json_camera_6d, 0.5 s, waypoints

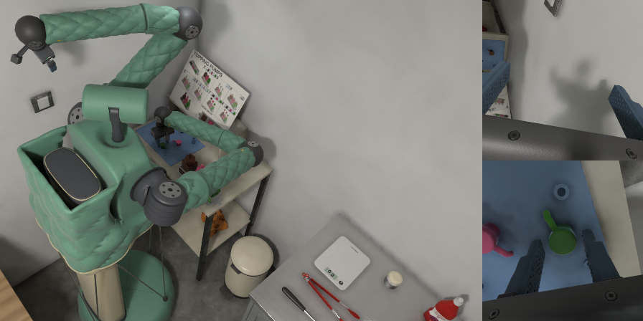R -413 -91 2190, -15 63 76, -82 36 -45, 43. L -687 -366 1433, -30 10 95, -60 -79 -11, 110. Base. Camera 1713, 15 -63 -76
{"right": {"position": [-0.413, -0.091, 2.190], "rotation": [0.559, 0.686, -0.466, -0.817, 0.357, -0.454], "gripper": 0.043}, "left": {"position": [-0.687, -0.366, 1.433], "rotation": [-0.740, 0.602, -0.299, -0.599, -0.792, -0.113], "gripper": 0.110}, "base": [0.000, 0.000, 0.000]}

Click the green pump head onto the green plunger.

{"right": {"position": [-0.414, -0.086, 2.197], "rotation": [0.558, 0.690, -0.461, -0.817, 0.359, -0.451], "gripper": 0.022}, "left": {"position": [-0.687, -0.365, 1.433], "rotation": [-0.740, 0.602, -0.299, -0.599, -0.793, -0.114], "gripper": 0.110}, "base": [0.000, 0.000, 0.000]}
